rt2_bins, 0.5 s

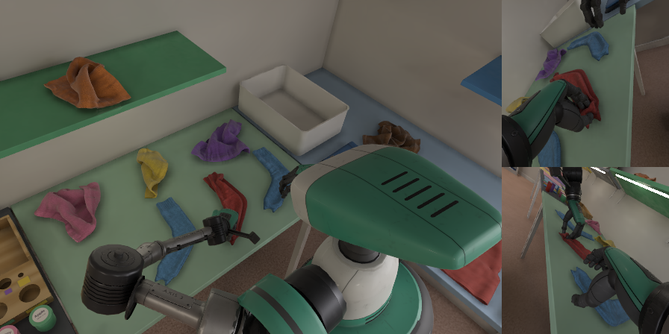R 381 -243 74, 16 28 -95, 50 80 32, 71, tips 15 4 124, 21 89 125, 4 89 125, -13 90 122, -27 91 108. L 423 -5 17, 4 -7 -100, -60 80 -8, 15, tips 16 -33 124, 21 -62 125, 4 -65 125, -12 -60 122, -28 -62 109. Base. Camera -58 438 1015, 48 -50 -72, -65 -76 9

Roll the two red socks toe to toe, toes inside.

0 128 128 128 128 128 128 68 128 128 128 128 128 128 128 128 128 128 128 128 128 128 128 125 129 126 128 128 129 211 128 128 128 128 128 128 128 128 128 128 128 128 128 128 128 128 128 128
